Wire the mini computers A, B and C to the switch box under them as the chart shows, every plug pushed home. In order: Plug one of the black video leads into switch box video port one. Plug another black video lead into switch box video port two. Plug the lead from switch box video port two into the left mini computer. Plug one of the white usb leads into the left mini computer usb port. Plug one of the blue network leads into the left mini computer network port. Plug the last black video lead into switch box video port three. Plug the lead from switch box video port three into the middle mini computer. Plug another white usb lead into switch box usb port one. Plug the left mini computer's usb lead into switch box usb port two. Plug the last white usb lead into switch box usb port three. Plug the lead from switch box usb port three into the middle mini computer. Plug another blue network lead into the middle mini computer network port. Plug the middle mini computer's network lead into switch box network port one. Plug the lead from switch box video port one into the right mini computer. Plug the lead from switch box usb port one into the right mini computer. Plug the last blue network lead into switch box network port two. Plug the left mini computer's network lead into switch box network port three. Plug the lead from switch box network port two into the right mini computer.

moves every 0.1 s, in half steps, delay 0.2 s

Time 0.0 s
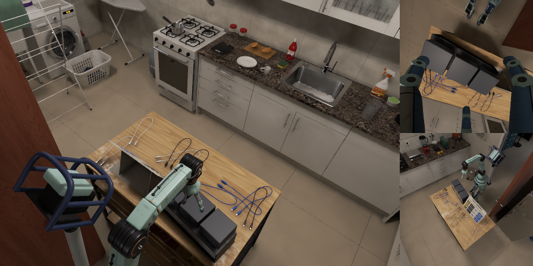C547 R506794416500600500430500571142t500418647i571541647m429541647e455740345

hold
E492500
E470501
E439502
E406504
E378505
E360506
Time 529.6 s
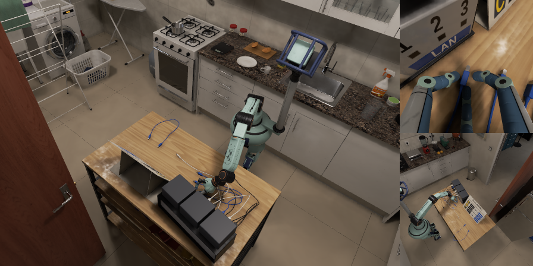C547 R524895488439579508538520590027t500477646i519511647m484510645e587799552

Rm492502503
R496512501m491503503
Rm489503504
Rm488504504
Rm487504504
R496512501t500505500i495497500m499499502
R496516501m500499502
R496518501t500505500i495497499m501499501
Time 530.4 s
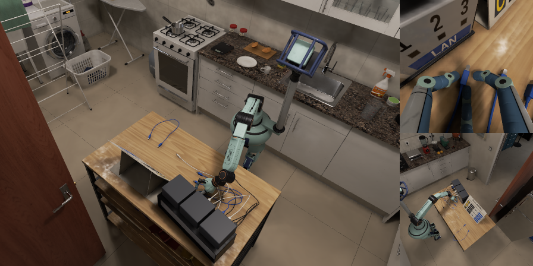C547 R525895488439579508538520590027t500477646i520511647m485510645e587799552

R496518501t500505500i495497500m500499502
R496518501t500499500i495497500m495501502
R494520502t500499500i496498500
R493520501i495497499
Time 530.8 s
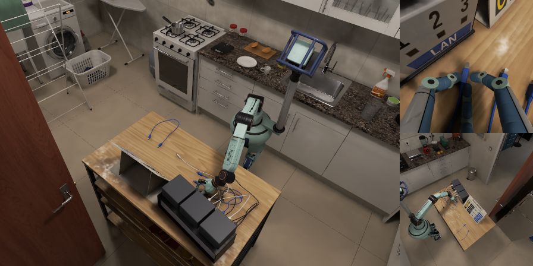C547 R525896488439579508539520590015t500481647i514508647m491507645e587799552

Ri495497500
hold
Rt500507497i494497496m498498501
Rt500516492i483490487m509492494
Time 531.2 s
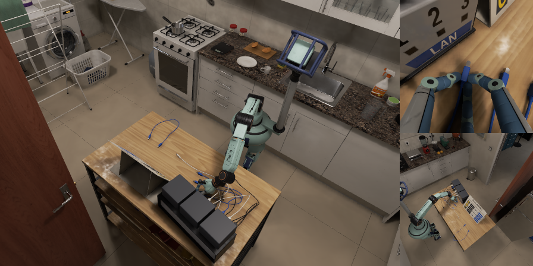C547 R525897488439579508539520590011t500480647i510506647m494506643e587800552

Rt500524487i475485478m518487486
Rt500525487i473484477m518487485
Rt500524487i473485477
R494508502
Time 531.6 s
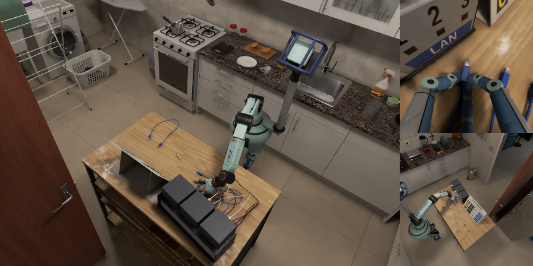C547 R525897488439579508539520590006t500482646i508504646m497505642e587800552

R494502502
R494486502
R497464503
R501460502t500517491i480487484m512490490
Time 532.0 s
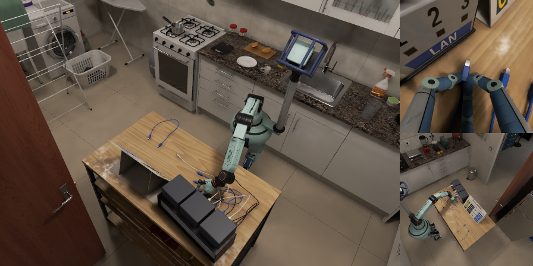C547 R524897488439579508539520590005t500483646i507505646m497505642e587800552

R501478502t500515492i482488486m510491492
R500496500t500516492
hold
hold
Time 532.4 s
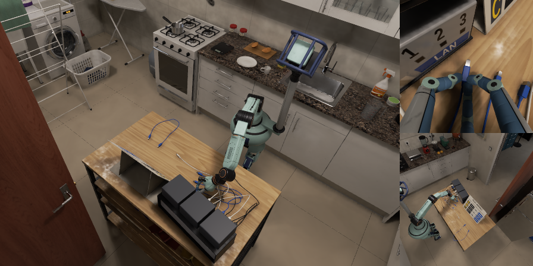C547 R524891489438578508538521590006t500483646i507505646m497505642e588796553

R503478500497498500500
R507458499492494499500
R511450498485486495500
R513456497478480490500
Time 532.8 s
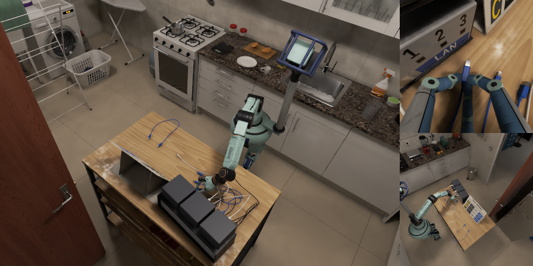C547 R524889488438578508538521590006t500483646i507505646m496505642e588794554

R513464497474480488500t500517491i480488485m512490491
R514472498474480488500t500519489i478486482m514489488
R514476498474480488500t500522488i475485479m517487486
R513478497473482487500t500523487i474484478m518487485
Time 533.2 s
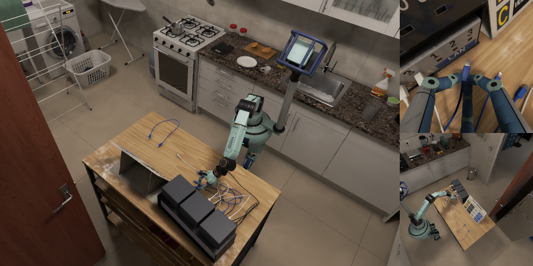C547 R527880487443581488528533590006t500483646i507505646m496505642e589780562

R513482497471482485500
R511484498470482486500t500522487
R510484497470484486500
R510486497471484485500
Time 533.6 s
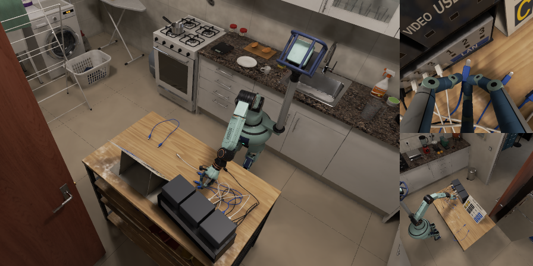C547 R530875486454581464520549585005t500483646i507505646m497505642e588770570

R510488497471484485500
R511490498471486485500
R510490497470486486500t500520489i477485481m515488487
R510490494470486486500t500518490i478486482m514488488
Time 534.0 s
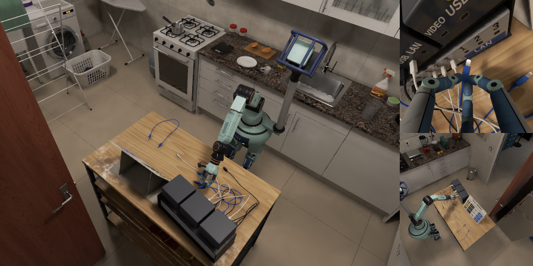C547 R533872484468575442516565575005t500484646i507505646m497505642e585766576

R509492495470486486500t500520489i477485481m515488487
R509494495470486486500t500522488i474484478m518486485
R508494493470486486500
R508494493470486486500
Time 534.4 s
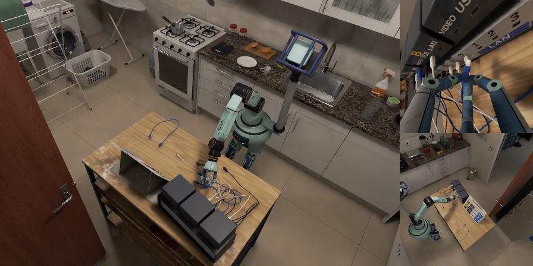C547 R536869482482562424517578560005t500484646i507505646m497505642e581766579

R508494493470486486500
R506496492469486485500
R505496490470486486500
R504496489468486488500
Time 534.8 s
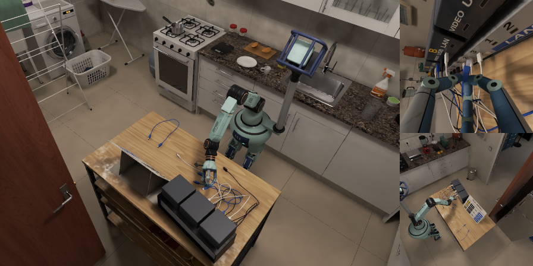C547 R538867480495545411520588543005t500484646i507505646m497505642e575771578

R502496487468486488500t500520489i477485481m515488487
R500498487470486489500i475485480m516487486
R497500484472486492500t500522488i474484478m518486485
R493500482474488494500
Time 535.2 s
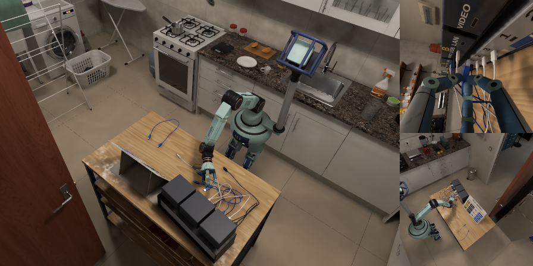C547 R539865477508523403526593525005t500484646i507505646m497505642e568780576

R489502481479492500500t500520489i477485481m515488487
R486502480486496502500t500521488i475485479m516487485
R491500487493498501500t500516492i481488486m511490492
R496500495t500515492i482488486m510491492
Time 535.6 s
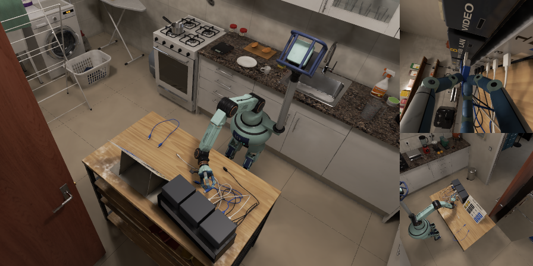C547 R538865473517505402528596509005t500484646i507505646m497505642e562791572

hold
hold
R490504488500494506500
R478506477501488510500
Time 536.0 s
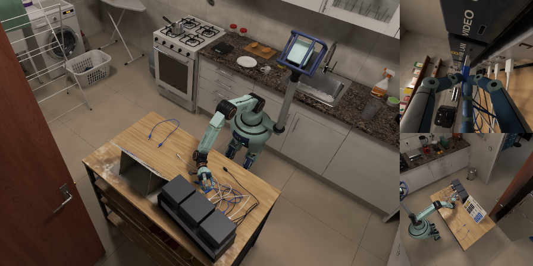C547 R537865472518502402528596507006t500483646i507505646m497505642e561794571

R477506480501492507500
R485502486
R492498491
R495500494
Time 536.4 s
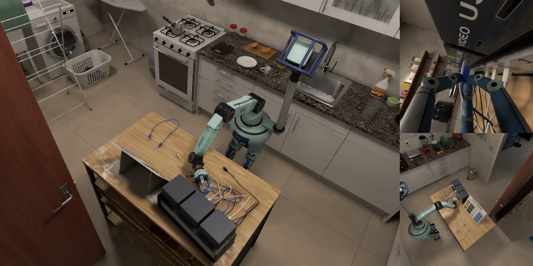C547 R533866468523503403523597508006t500483646i507505646m497505642e559799571

R495502494
R495500494
Rt501518491i479486484m513489490
R495500497t501520489i477485481m516487487
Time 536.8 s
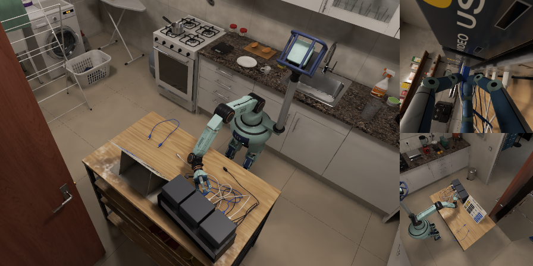C547 R532866467524503403522597508006t500483646i507506646m496506642e559801570

Rt501522487i475483478m518486484
hold
hold
R498500501
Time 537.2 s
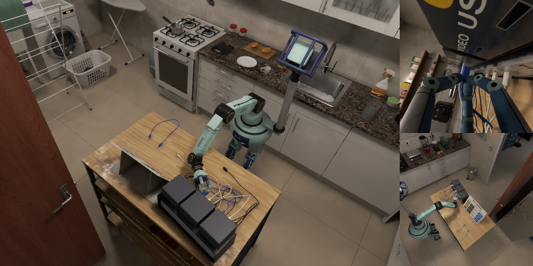C547 R532866467524503403522597508005t500484645i506506646m496506642e559801570

R504500505
R507498502500502494500
R508498501501502492500t501516492i481486485m512489491
R504498499t501515493i482487487m510490492
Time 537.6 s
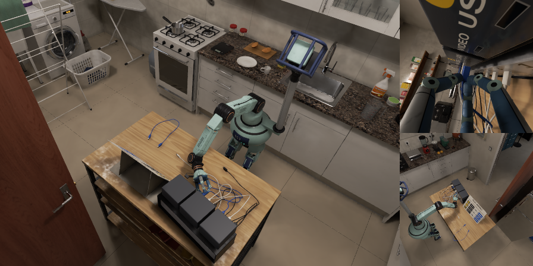C547 R532866467523503403523597508005t500484645i507506646m496506642e559800570

R499498496t501515493
R495500494t501515492
R495500494
R495500497
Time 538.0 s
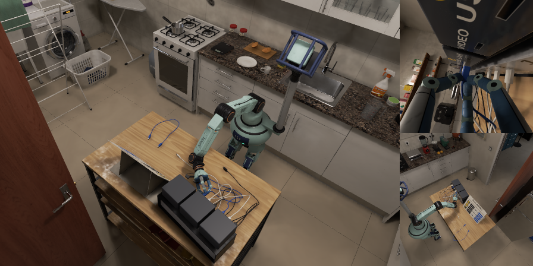C547 R533865466522502403526596508006t500483646i507506646m496505642e560800570

R495500497
hold
R497500497t501518491i480486484m513489490
Rt501520489i477485481m516488487
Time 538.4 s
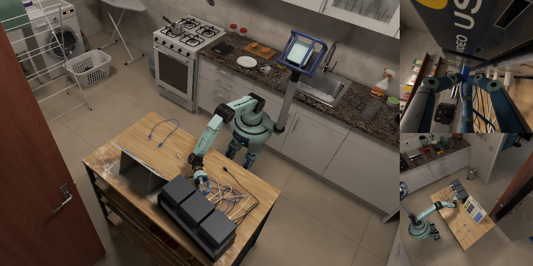C547 R532865466523502403526596508006t500483646i507506646m496505642e559801570

Rt501522487i475483477m518486484
R497500497i475483478
R492500497t501522487
R486500496
R485500492
R485500489
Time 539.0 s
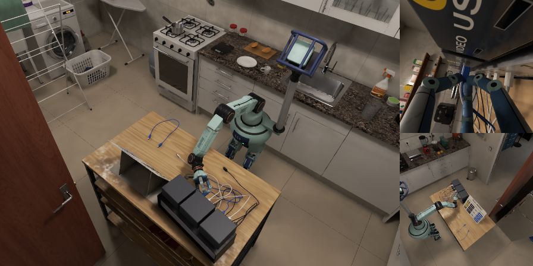C547 R532865465523502403526596508005t500484645i506506646m496506642e559801570

R484500487
R481500484
hold
hold
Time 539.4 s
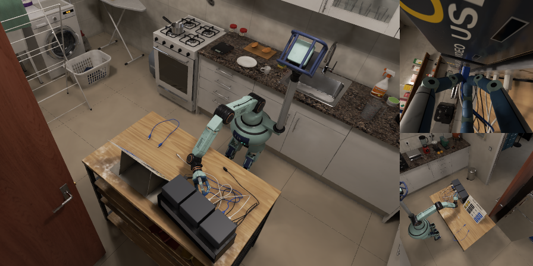C547 R530865465523502403525596508006t500484645i506506646m495506642e559803570

hold
R491502492t500521488i476483478m519486485
R493502495t500513492i485489486m510491492
R496500498t500498499i505500497m493501501
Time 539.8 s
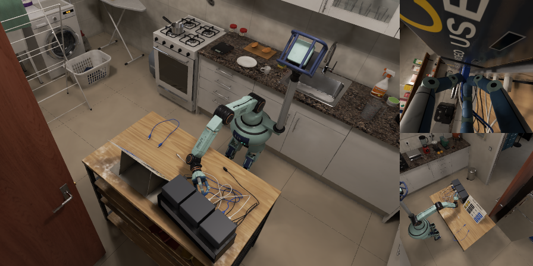C547 R530865464523502403526596508006t500484645i505506646m495506642e558804570

R498500501t500487501i519508501m480509505
R500500503t500485502i522510502m477510506
R503500503t500487502m478510505
R505500506t500495501i508504501m484507502
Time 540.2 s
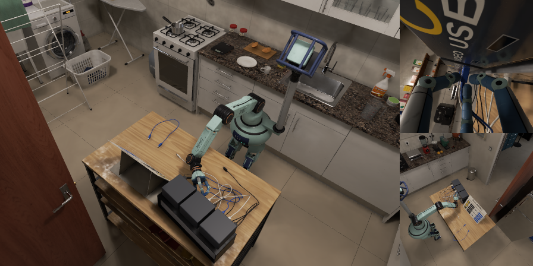C547 R529865464522502403526596508025t500476646i516510645m485510644e558803570

R505500512t500499500i502501500m489505501
R500496524t500501500
R496492535501500502500m497501500
R496492538507498508500m499500500
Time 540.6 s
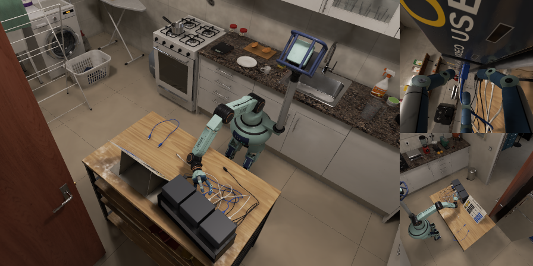C547 R530865466522502403526596508051t500468647i527516647m468518647e559801570

R496494535512496516500m501498500
R495492534518496524500m504497500
R493490535522496529500m506497499
R496490532522494529500m506498499
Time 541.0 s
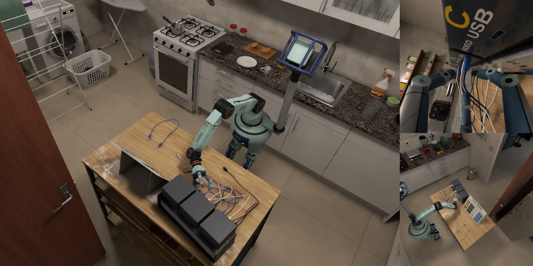C547 R529864474523510403517597514051t500469647i527516646m467518647e558795574

R498488528522494529500
R500488521522494529500
R500486518523494530500
R502486514523496530500
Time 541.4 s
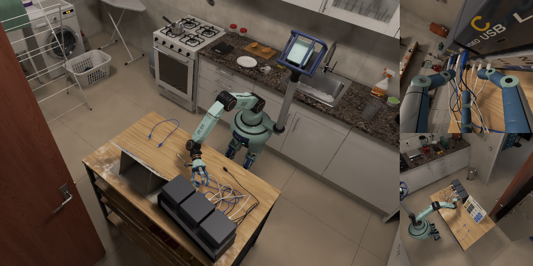C547 R528862481522530407496595530047t500469647i527516646m473516646e561784580

R503484510522496529500
R507486508522494529500
R505484503522494529500
R506484500522496529500
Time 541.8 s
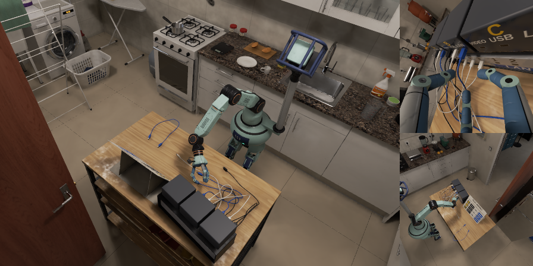C547 R528860484518547413476587543047t500469647i527516646m473516646e566774583

R507484499522496529500
R509484498522496529500
R507482496523496530500
R508482493523496530500
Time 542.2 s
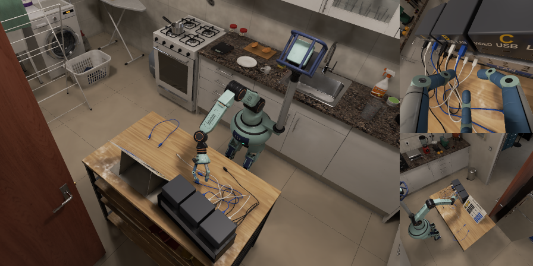C547 R529857485508565424455570555047t500469647i527516646m473516646e573767584

R509482492523494530500
R508484491522496529500
R506484492521496527500
R506484492518496524500
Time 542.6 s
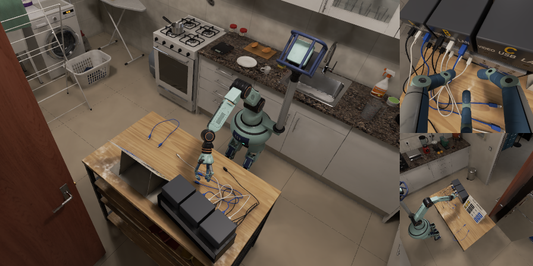C547 R531853484496575434441551562047t500469647i527516646m473516646e580762584

R505486493515498521500
R502494496509498513500
hold
R500500500501500502500
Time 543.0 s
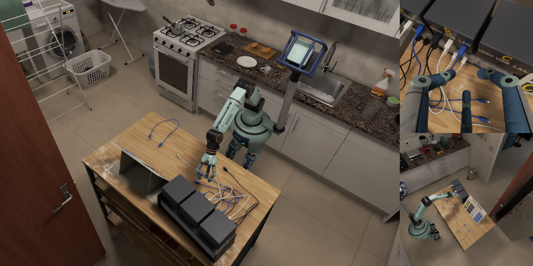C547 R532850482483581445431530566047t500469647i527516646m473516646e585760583

R500500500
hold
R500500500
R501494504494504500500
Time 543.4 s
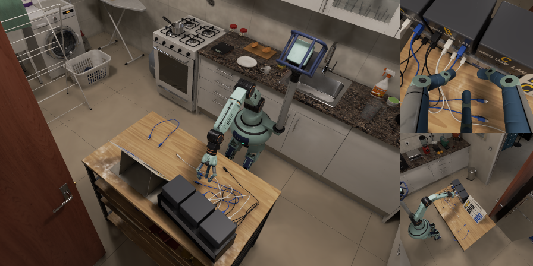C547 R532850482482582445430529566047t500469647i527516646m473516646e586760582

R499488508489510499500
R500496513483520499500
R500510516480528501500
R503518516481530503500
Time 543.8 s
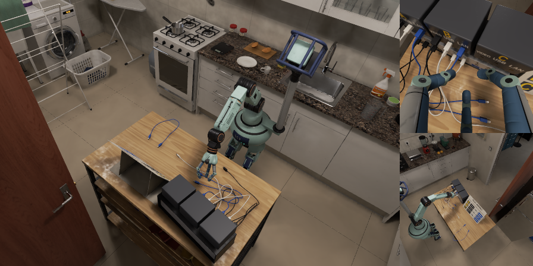C547 R531848483479578442434533568047t500469647i527516646m473516646e587759584

R502524517481532503500
R500528518481532503500
R500530516480530504500
R502532514478530505500
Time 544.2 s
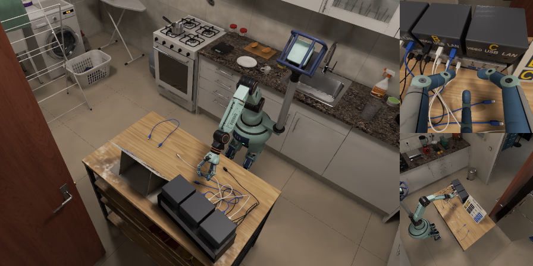C547 R531852487464569438450542576047t500469647i527516646m473516646e589756586

R502534514480530507500
R502532514486530512500
R502532511495532515500
R503530510502534517500
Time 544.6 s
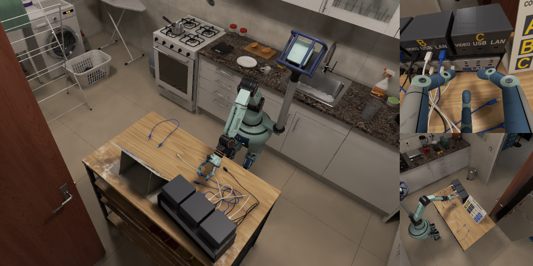C547 R531858490447558438466552578047t500469647i527516646m473516646e591758583

R502528509507534515500
R502526506512534514500
R501524504513532512500
R501524504515532508500
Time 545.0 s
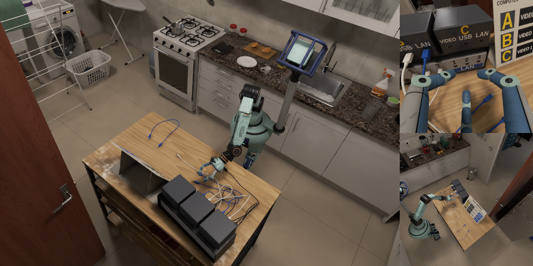C547 R531864493427552455480547586047t500469647i527516646m473516646e594763574

R501522504517534504500
R501522504517534501500
R500522503516534500500
R500520503513534497500
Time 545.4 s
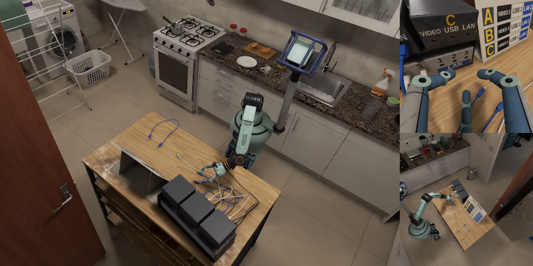C547 R531869495416551481500536593047t500469647i527516646m473516646e597771565

R498520504512534492500
R498520504511532488500
R497520503510532484500
R495520504507532481500
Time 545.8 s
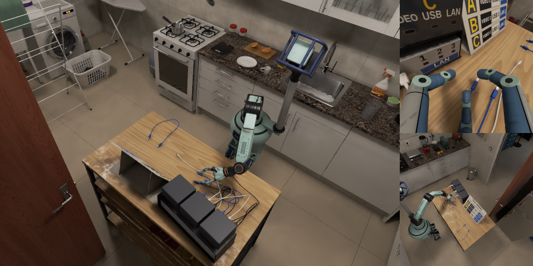C547 R531874497417556507525526593047t500469647i527516646m473516646e597781558

R497522505506528479500
R497522505506526476500
R495524504503524473500
R495524504502520475500
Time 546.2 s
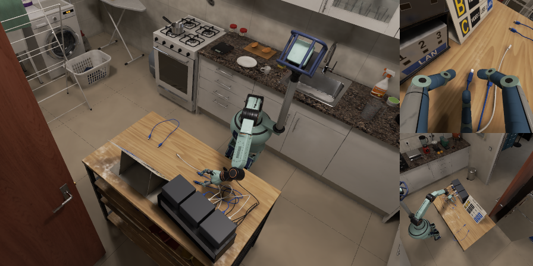C547 R531879499430566528549514586047t500469647i527516646m473516646e594790553

R495526507502518477500
R497530505503512482500
R498528504504506489500
R498518501502504496500
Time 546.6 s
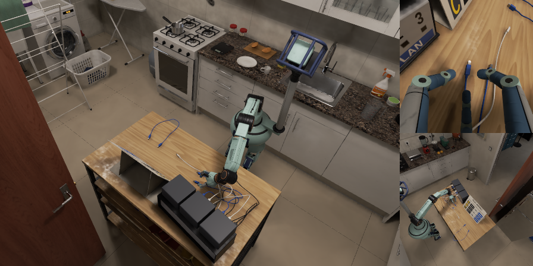C547 R531885500449576539563502578047t500469647i527516646m473516646e589800551

hold
hold
hold
R484508519503502497500t500506500i496498500m504498500
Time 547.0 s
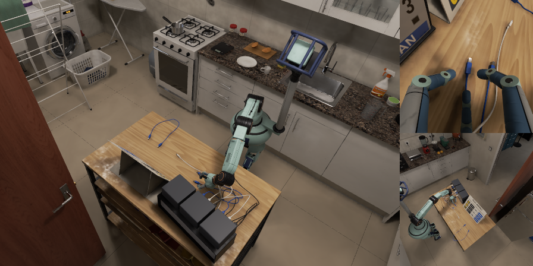C547 R530888501452578541565499576047t500469647i527516646m473516646e588805550

R470516536505506496500
R469522537505506496500t500506500i496498500m504498500
R478524524503504497500t500504500i496497500m504498500
R489528512t500501500i499499500m501499500
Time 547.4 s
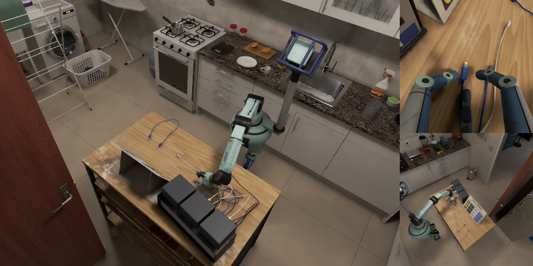C547 R526890506455577544567497574039t500474647i524514646m476514646e585805551

R497528503t500506497i493496497m507496497
R500518500t500501500i498499500m502499500
R500510500t500504499i495497499m501497500
Rt500507498i492495497m503496499
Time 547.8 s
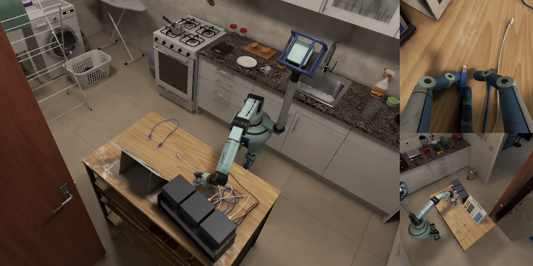C547 R525895508456577546568495573026t500479645i519511645m484511644e583808551

Rt500507497m503495498
Rt500504499i496498499m500497500
Rt500500501i501501501m498499502
Ri503502502m497499502
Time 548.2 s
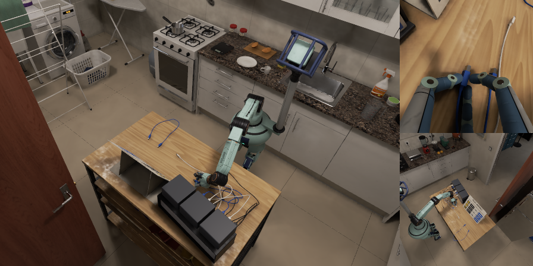C547 R525896508456577545568495574015t500484644i512507643m488509643e583809551

Rt500504498i498499499m502497499
R498506501t500513494i487493493m511491493
R498508501t500520489i478487485m521486486
R500508500t500519489i480489486m520486485
